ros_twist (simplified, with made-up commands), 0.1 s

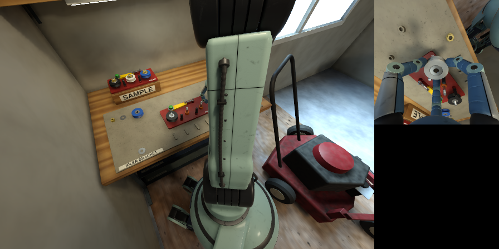R 118 -359 93, -1 -1 -100, 18 98 -2, 43, tips 0 -30 146, 25 15 146, -26 14 145. Base. Camera 10 144 574, 27 -54 -80, -90 -44 0

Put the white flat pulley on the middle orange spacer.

twist: {linear: {x: 0.201, y: 0.129, z: 0.054}, angular: {x: -0.01, y: -0.03, z: 0.18}}
gripper: {position: 0.029}
thumb: {thumb_x: 0.000, thumb_y: 0.000, thumb_z: 0.000}
index: {index_x: 0.000, index_y: 0.000, index_z: 0.000}
middle: {middle_x: 0.000, middle_y: 0.000, middle_z: 0.000}
cmd_vel: {linear: {x: 0.000, y: 0.000}, angular: {z: 0.00}}
